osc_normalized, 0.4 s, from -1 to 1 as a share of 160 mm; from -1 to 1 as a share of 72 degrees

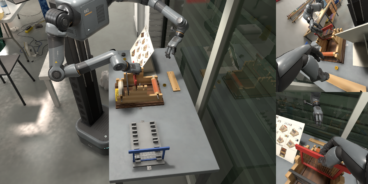R 385 33 231, -24 38 -89, 76 65 8, 1, tips 17 37 123, 24 55 125, 6 54 124, -14 42 57. L 516 327 247, 7 -9 -99, 16 98 -8, 52, tips 17 -12 124, 27 -81 125, 6 -81 125, -13 -40 66. Base. Camera 973 -886 1105, -37 61 -70, 85 52 0

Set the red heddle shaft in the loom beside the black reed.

[0.004, -0.002, -0.151, 0.000, 0.000, 0.000, 1.00, 0.000, 0.000, 0.000, 0.000, 0.000, 0.000, 0.000, 0.000, 0.000, 0.000, 0.000, 0.000, 0.000, 0.000, 0.000, 0.000, 0.000, 0.000, -0.08, 0.000, 0.000, 0.000, 0.000, 0.000, 0.000, 0.000, 0.000, 0.000, 0.000, 0.000, 0.000, 0.000, 0.000, 0.000]
